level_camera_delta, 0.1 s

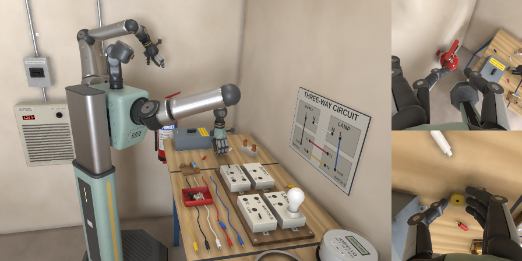R 145 694 1394, 0 100 -1, 47 -1 -88, 35, tips 0 -27 144, 23 25 146, 0 26 146, -23 25 147. L -217 273 1743, 42 84 35, 66 -1 -75, 27, tips 0 24 145, 23 -102 129, 0 -22 146, -23 -103 129. Base. Camera 721, 1 38 93, 100 -2 0

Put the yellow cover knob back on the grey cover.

R499507500500500500496t500504500i500496500m500497500r500496500 L500500499500500500501t500500500i500500500m500500500r500501500 B500500500
